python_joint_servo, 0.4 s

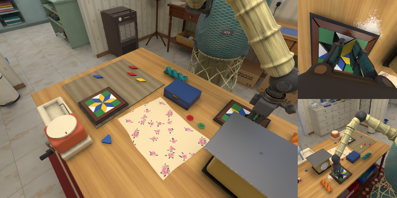R joints 120 -5 45 96 -54 -46 8, 660 191 43, 0 0 -100, 91 -41 0, 26. Torso joints 605. Base. Camera 1185 -66 577, -64 -29 -71, -40 92 -1
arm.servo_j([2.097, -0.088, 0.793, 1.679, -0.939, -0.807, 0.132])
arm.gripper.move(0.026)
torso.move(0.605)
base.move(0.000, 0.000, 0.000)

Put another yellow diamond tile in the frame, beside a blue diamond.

arm.servo_j([2.091, -0.091, 0.787, 1.676, -0.942, -0.800, 0.132])
arm.gripper.move(0.021)
